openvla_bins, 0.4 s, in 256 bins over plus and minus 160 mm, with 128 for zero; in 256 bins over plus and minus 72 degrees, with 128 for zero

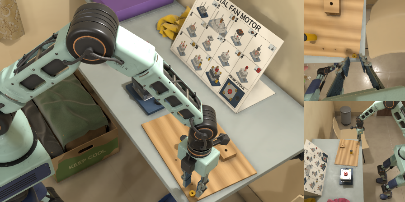R 120 244 1181, -1 68 73, 71 52 -48, 36. Base. Camera 1092, 0 -69 -73

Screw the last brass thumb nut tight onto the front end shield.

128 129 129 128 128 128 67 128 128 128
